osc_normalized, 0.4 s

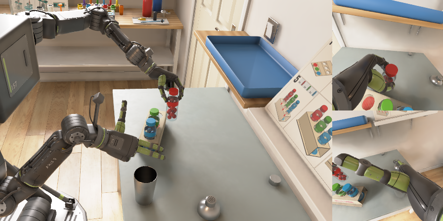R 483 -103 955, 20 67 -71, 96 -29 0, 96, tips 123 4 33, 26 143 97, 4 153 102, -10 38 59, -27 36 54. L 594 193 957, 34 -62 -71, -88 -47 -1, 40, tips 14 -17 124, 24 -71 125, 6 -74 125, -10 -43 56, -22 -42 51. Base. Camera 578 -835 1610, -1 82 -57, 99 7 9

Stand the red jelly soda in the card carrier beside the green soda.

[0.000, 0.002, 0.000, 0.000, 0.000, 0.000, -1.00, 0.000, 0.000, 0.000, 0.000, 0.000, 0.000, 0.000, 0.000, 0.000, 0.000, 0.000, 0.000, 0.000, 0.000, 0.000, -0.308, 0.303, -0.051, -0.002, 0.004, 0.118, 0.47, 0.000, 0.000, 0.000, 0.000, 0.000, 0.000, 0.000, 0.000, 0.000, 0.000, 0.000, 0.000, 0.000, 0.000, 0.000, 0.000, 0.000, 0.000]
